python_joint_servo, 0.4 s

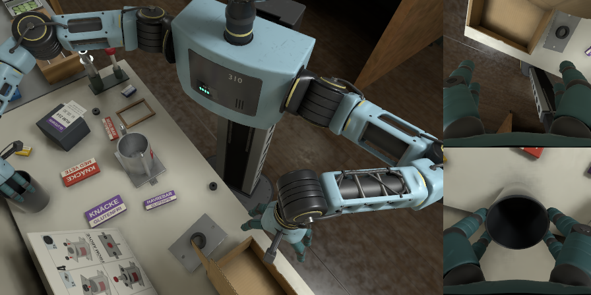R joints 102 53 -123 65 -73 72 104, 548 -428 976, 0 0 -100, 11 99 0, 76, tips 19 -45 131, 19 47 131, -19 45 131, -19 -44 131. L joints 128 74 -109 126 108 -98 142, 365 272 1148, 0 0 -100, 0 -100 0, 112, tips 19 66 131, 19 -66 131, -19 -66 131, -19 66 131. Torso joints 774. Base. Camera 601 242 1839, -46 -22 -86, -49 87 3
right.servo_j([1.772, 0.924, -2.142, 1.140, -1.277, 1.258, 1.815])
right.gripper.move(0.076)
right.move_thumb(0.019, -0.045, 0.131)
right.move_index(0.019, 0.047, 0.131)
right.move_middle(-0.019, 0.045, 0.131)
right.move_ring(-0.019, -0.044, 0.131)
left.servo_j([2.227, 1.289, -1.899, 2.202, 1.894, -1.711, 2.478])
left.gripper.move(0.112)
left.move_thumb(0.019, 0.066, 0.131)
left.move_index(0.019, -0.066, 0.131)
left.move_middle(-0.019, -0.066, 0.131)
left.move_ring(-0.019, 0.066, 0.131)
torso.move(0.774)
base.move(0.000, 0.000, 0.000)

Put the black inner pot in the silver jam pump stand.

right.servo_j([1.849, 0.940, -2.134, 1.234, -1.297, 1.316, 1.893])
right.gripper.move(0.061)
right.move_thumb(0.019, -0.034, 0.131)
right.move_index(0.019, 0.030, 0.131)
right.move_middle(-0.019, 0.029, 0.131)
right.move_ring(-0.019, -0.029, 0.131)
left.servo_j([2.228, 1.291, -1.899, 2.204, 1.893, -1.712, 2.477])
